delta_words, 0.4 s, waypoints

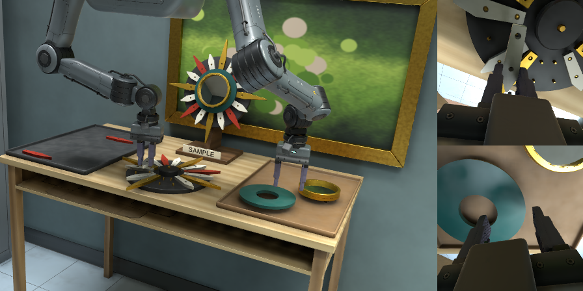R 252 481 1284, 0 100 0, 98 0 -21, 65. L -189 483 1387, 0 100 0, 99 0 -13, 23. Base. Camera 1358, 2 28 96, 100 -9 0

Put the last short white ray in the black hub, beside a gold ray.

R right 0 tipaway 0 L right 46 down 19 near 50 tipaway 0 close 10 B500500500
